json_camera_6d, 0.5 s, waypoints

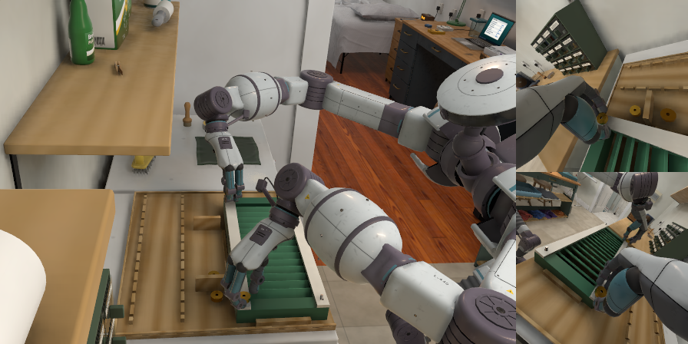R -80 56 1440, -5 90 44, 32 43 -85, 30, tips 22 33 153, 34 83 154, 8 83 154. L -25 254 1086, -9 89 45, 64 -29 71, 30, tips 22 -33 154, 34 -84 155, 9 -84 154. Base. Camera 825, 7 -87 -48
{"right": {"position": [-0.080, 0.056, 1.440], "rotation": [0.948, -0.097, 0.304, 0.315, 0.432, -0.845], "gripper": 0.030, "thumb": [0.022, 0.033, 0.153], "index": [0.034, 0.083, 0.154], "middle": [0.008, 0.083, 0.154]}, "left": {"position": [-0.025, 0.254, 1.086], "rotation": [-0.760, -0.357, 0.543, 0.643, -0.292, 0.708], "gripper": 0.030, "thumb": [0.022, -0.033, 0.154], "index": [0.034, -0.084, 0.155], "middle": [0.009, -0.084, 0.154]}, "base": [0.000, 0.000, 0.000]}

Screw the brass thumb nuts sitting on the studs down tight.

{"right": {"position": [-0.081, 0.056, 1.440], "rotation": [0.951, -0.093, 0.295, 0.306, 0.434, -0.848], "gripper": 0.021, "thumb": [0.022, 0.038, 0.153], "index": [0.034, 0.078, 0.154], "middle": [0.009, 0.079, 0.154]}, "left": {"position": [-0.026, 0.254, 1.086], "rotation": [-0.758, -0.352, 0.549, 0.646, -0.286, 0.708], "gripper": 0.015, "thumb": [0.022, -0.048, 0.150], "index": [0.033, -0.077, 0.153], "middle": [0.009, -0.078, 0.152]}, "base": [0.000, 0.000, 0.000]}
